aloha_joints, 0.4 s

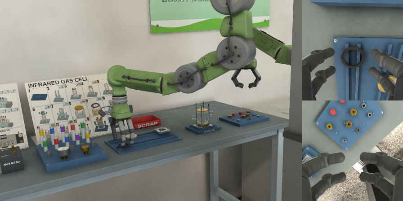R joints -4 -38 86 66 116 153 -105, 421 -172 180, 0 0 -100, -70 -71 0, 22, tips 19 -19 131, 18 19 131, -18 19 131, -18 -19 131. L joints 32 -3 53 46 141 118 -72, 460 437 44, 0 -1 -100, 100 0 0, 61, tips 18 38 147, 18 -39 147, -18 -39 147, -18 38 147. Torso joints 817. Base. Camera -702 881 467, 87 -44 -21, -46 -89 -5
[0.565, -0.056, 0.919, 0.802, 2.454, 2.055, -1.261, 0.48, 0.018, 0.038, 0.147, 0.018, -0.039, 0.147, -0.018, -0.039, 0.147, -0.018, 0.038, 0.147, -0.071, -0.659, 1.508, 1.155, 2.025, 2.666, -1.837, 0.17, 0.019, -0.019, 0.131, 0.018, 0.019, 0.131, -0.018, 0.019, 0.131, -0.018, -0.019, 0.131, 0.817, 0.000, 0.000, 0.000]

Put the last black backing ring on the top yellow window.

[0.558, -0.045, 0.857, 0.807, 2.495, 1.976, -1.203, 0.36, 0.018, 0.030, 0.147, 0.018, -0.031, 0.147, -0.018, -0.031, 0.147, -0.018, 0.031, 0.147, -0.071, -0.659, 1.508, 1.156, 2.025, 2.666, -1.837, 0.17, 0.018, -0.019, 0.131, 0.018, 0.018, 0.131, -0.018, 0.019, 0.131, -0.018, -0.019, 0.131, 0.817, 0.000, 0.000, 0.000]
